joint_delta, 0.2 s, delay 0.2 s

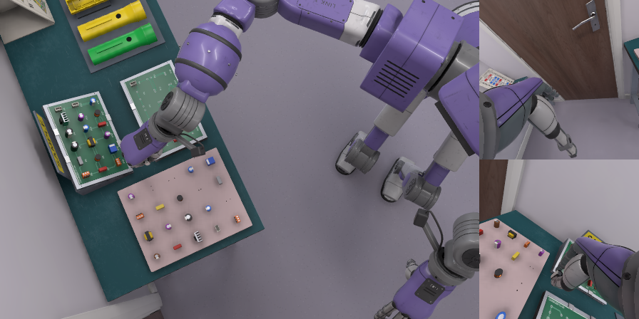R joints -35 94 65 92 62 -56 49, 528 -553 857, 4 -3 -100, 83 -55 5, 4, tips 15 33 125, 15 59 126, 7 44 66, -10 41 58. L joints 140 28 -78 113 73 -98 82, 502 20 1020, 0 0 -100, -100 0 0, 96, tips 15 12 123, 21 -106 124, 4 -106 125, -13 -107 122. Torso joints 299. Base. Camera 638 -261 2048, -18 -9 -98, -53 85 2

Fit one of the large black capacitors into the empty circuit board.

R501341556506544506321496t501509497i501491497m500500498r500500500 L500500500499500500499500 B500500500
